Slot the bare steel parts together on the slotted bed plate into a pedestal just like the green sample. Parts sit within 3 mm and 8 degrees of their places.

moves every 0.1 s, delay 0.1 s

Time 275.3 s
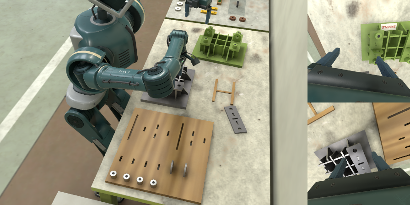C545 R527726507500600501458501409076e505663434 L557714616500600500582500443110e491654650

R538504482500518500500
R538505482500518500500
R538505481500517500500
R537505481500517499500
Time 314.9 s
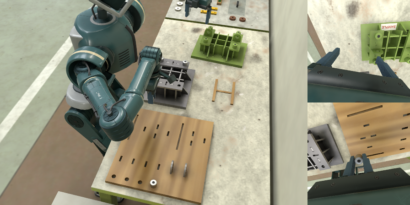C545 R499721473500600499476499403022e478675404 L557714616500600500582500443110e491654650

R504502557
R504503557
R504505555
R504508549
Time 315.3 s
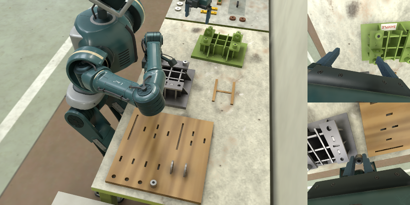C545 R501722500500600499476499403022e500669425 L557714616500600500582500443110e491654650

R503512535501500499500
R501513521
R501510510
R501505503
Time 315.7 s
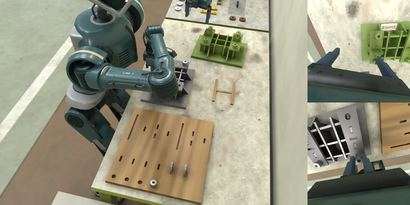C545 R502726515501600500476500403022e510669441 L557714616500600500582500443110e491654650

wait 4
R500500500
hold
hold
R500501500
R499504500
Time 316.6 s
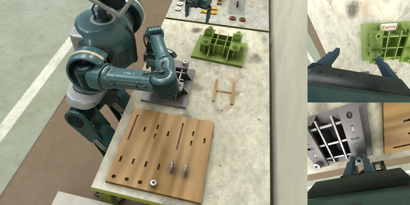C545 R502727516501600500476500403022e510670441 L557714616500600500582500443110e491654650

R498505499500500501500
R499505499
R500505500
R500505500
